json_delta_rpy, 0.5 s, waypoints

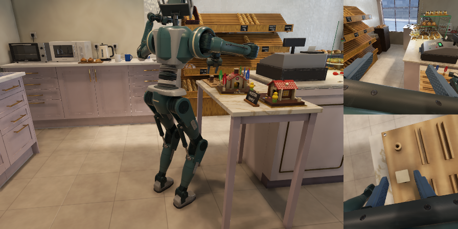R 429 -5 956, 29 39 -87, 81 -59 0, 52. L 363 352 1353, 91 -39 -12, -41 -88 -24, 110. Base. Camera -1009 -1085 1226, 64 69 -34, 73 -68 -1

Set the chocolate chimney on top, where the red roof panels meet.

{"right": {"position": {"x": 4.7, "y": 4.0, "z": -30.9}, "rotation": {"roll": 0.1, "pitch": -0.1, "yaw": 0.0}}, "left": {"position": {"x": -0.1, "y": -0.2, "z": 0.1}}, "base": {"forward": 0.0, "left": 0.1, "turn_left": 0.0}}
